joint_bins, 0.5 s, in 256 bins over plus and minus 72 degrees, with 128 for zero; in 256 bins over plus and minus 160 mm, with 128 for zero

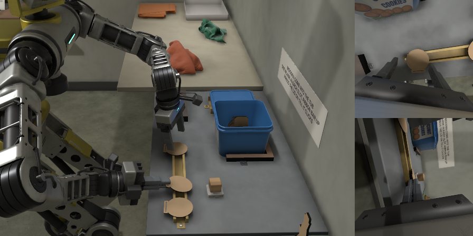R joints 37 72 -105 124 -68 -59 -145, 367 -230 32, 94 26 -22, 21 6 97, 1. L joints 65 3 -81 92 56 -101 -120, 398 -50 57, 15 6 -99, -38 -92 -12, 81. Torso joints 268. Base. Camera 382 -999 716, 2 85 -53, 100 -2 0

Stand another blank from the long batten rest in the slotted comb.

128 128 128 128 128 128 128 0 134 130 111 146 111 126 123 90 128 128 128 128
